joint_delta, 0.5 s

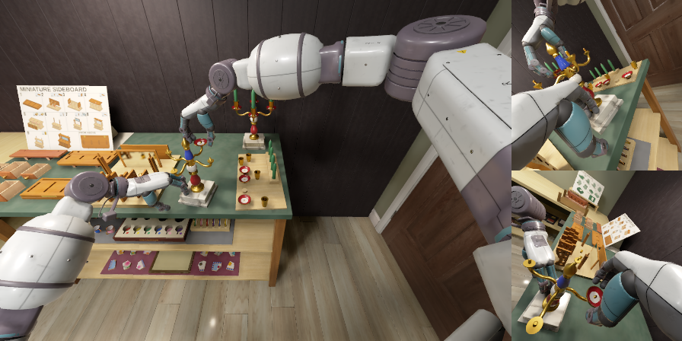R joints 134 39 -111 88 104 -41 -2, 856 -100 210, 2 3 -100, 69 72 3, 56, tips 21 20 153, 34 96 154, 9 96 155. L joints 65 28 -31 94 79 -65 -42, 770 40 42, 13 -34 -93, -30 88 -36, 61, tips 22 -17 153, 30 -99 155, 6 -99 154. Torso joints 422. Base. Head -24 40. Camera 216 -35 565, 70 -32 -64, -41 -91 0

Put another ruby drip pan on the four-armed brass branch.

R504499509494506487496500t500499500i500499500m500499500 L505498487487489489507485t500501500i500500500m501508501 B500500500
